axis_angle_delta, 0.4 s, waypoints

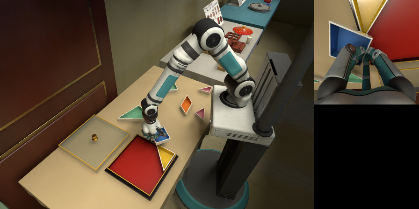R 459 192 873, -5 -5 -100, 100 4 -5, 4, tips 0 -14 145, 7 -3 149, 4 6 147, -7 7 147, -12 -6 145. Base. Camera 304 888 1805, 14 -71 -69, -98 -21 2

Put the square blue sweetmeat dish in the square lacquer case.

position: 4.0 7.5 -0.4; rotation: 0.05 0.00 -1.00 10.3; gripper: 0.8; thumb: 0.0 1.5 -0.9; index: -2.7 0.9 -2.1; middle: -1.5 -2.1 -1.9; ring: 1.6 -2.0 -1.9; little: 1.9 1.1 -1.4
base: 0.0 0.0 0.0
